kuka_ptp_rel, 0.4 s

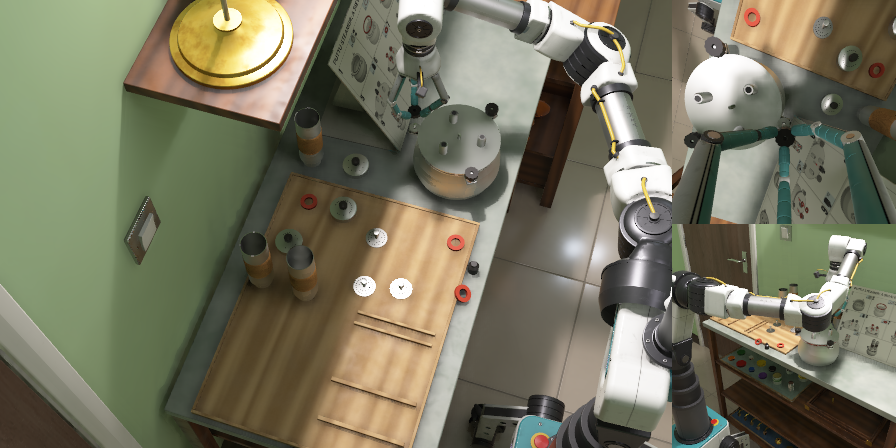R joints 84 71 -56 85 -96 113 -157, 515 -467 181, 0 0 -100, 98 -20 0, 21, tips 0 -16 199, 16 8 199, -14 9 198. Torso joints 284. Base. Camera 287 607 1747, 17 -44 -88, -96 -29 -4

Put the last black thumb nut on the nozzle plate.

PTP_REL {A1 -2.63, A2 1.73, A3 -0.33, A4 1.65, A5 0.83, A6 -3.74, A7 -6.17}
GRIP(6.1)
SET_index({index_x -0.1, index_y 1.1, index_z -0.7})
